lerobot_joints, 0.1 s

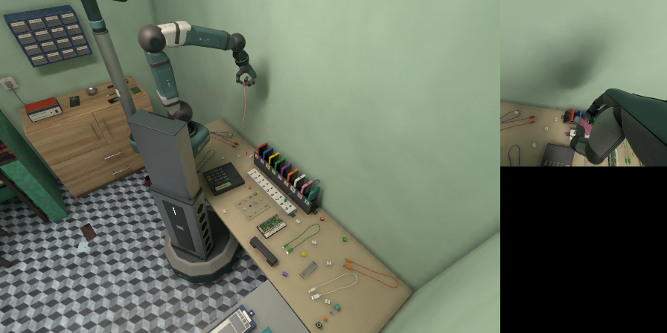R joints 37 -14 122 55 24, 354 -188 561, -9 38 -92, 50 -79 -37, 4, tips 20 33 106, 18 58 108, 7 46 63. Torso joints 806. Base. Camera -754 -691 1249, 64 26 -73, 39 -92 1
{"j1.pos": 37.1, "j2.pos": -13.7, "j3.pos": 121.9, "j4.pos": 55.2, "j5.pos": 24.2, "grip.pos": 4, "thumb_x.pos": 20.0, "thumb_y.pos": 33.3, "thumb_z.pos": 106.3, "index_x.pos": 18.2, "index_y.pos": 58.5, "index_z.pos": 107.8, "middle_x.pos": 6.5, "middle_y.pos": 45.7, "middle_z.pos": 62.5, "t1.pos": 806.2, "forward.pos": 0.0, "left.pos": 0.0, "turn_left.pos": 0.0}

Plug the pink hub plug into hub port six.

{"j1.pos": 37.6, "j2.pos": -13.7, "j3.pos": 123.4, "j4.pos": 52.9, "j5.pos": 22.3, "grip.pos": 0, "thumb_x.pos": 20.1, "thumb_y.pos": 44.8, "thumb_z.pos": 101.6, "index_x.pos": 20.2, "index_y.pos": 47.5, "index_z.pos": 101.7, "middle_x.pos": 6.5, "middle_y.pos": 45.6, "middle_z.pos": 62.6, "t1.pos": 806.2, "forward.pos": 0.0, "left.pos": 0.0, "turn_left.pos": 0.0}
